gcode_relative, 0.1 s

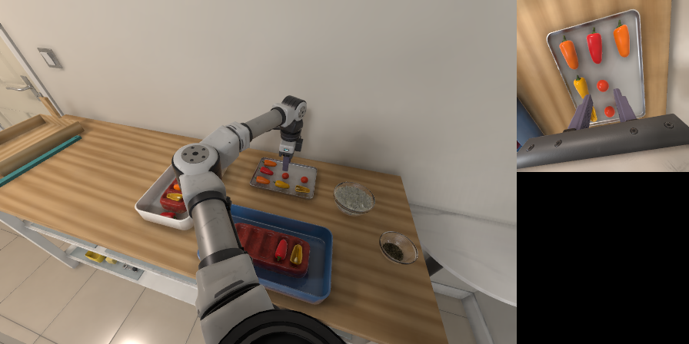R 851 79 50, 0 0 -100, 100 -3 0, 39. Base. Head 16 43. Camera 250 22 561, 70 20 -68, 27 -96 0

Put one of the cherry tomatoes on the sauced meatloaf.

G91 G1 X-0.6 Y-1.3 Z-11.1
